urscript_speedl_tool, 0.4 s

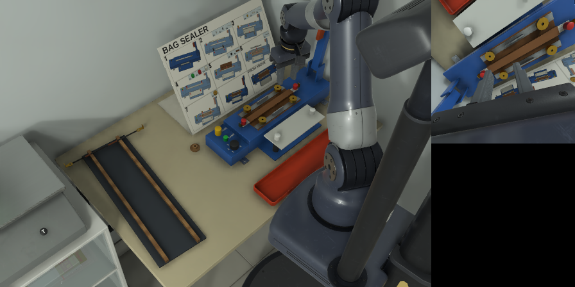R 212 1009 1116, 0 100 0, -89 0 -46, 37. Base. Camera 1185, 0 76 65, 100 0 0

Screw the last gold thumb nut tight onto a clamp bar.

speedl(in_tool([0.021, 0.005, -0.023, 0.00, 0.00, 0.00]), a=5)
rq_move(116)
set_base([0.000, 0.000, 0.000])
